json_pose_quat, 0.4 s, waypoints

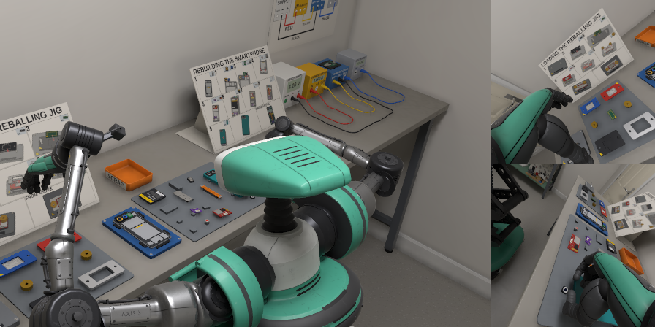R 440 -375 27, 0 0 -100, 20 98 0, 9, tips 17 30 107, 18 64 108, 7 43 74, -10 40 66, -21 40 59. L 458 301 281, 0 0 -100, -100 0 0, 96, tips 15 12 123, 21 -106 124, 4 -106 125, -13 -107 122, -28 -104 102. Base. Camera -490 939 1055, 51 -70 -50, -75 -65 12
{"right": {"position": [0.440, -0.375, 0.027], "rotation": [0.001, 0.101, 0.995, 0.002], "gripper": 0.009, "thumb": [0.017, 0.030, 0.107], "index": [0.018, 0.064, 0.108], "middle": [0.007, 0.043, 0.074], "ring": [-0.010, 0.040, 0.066], "little": [-0.021, 0.040, 0.059]}, "left": {"position": [0.458, 0.301, 0.281], "rotation": [0.000, 0.707, -0.707, 0.000], "gripper": 0.096, "thumb": [0.015, 0.012, 0.123], "index": [0.021, -0.106, 0.124], "middle": [0.004, -0.106, 0.125], "ring": [-0.013, -0.107, 0.122], "little": [-0.028, -0.104, 0.102]}, "base": [0.000, 0.000, 0.000]}

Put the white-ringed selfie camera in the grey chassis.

{"right": {"position": [0.441, -0.377, 0.006], "rotation": [0.000, 0.098, 0.995, 0.001], "middle": [0.007, 0.044, 0.075], "little": [-0.022, 0.040, 0.059]}, "left": {"position": [0.457, 0.301, 0.281]}}
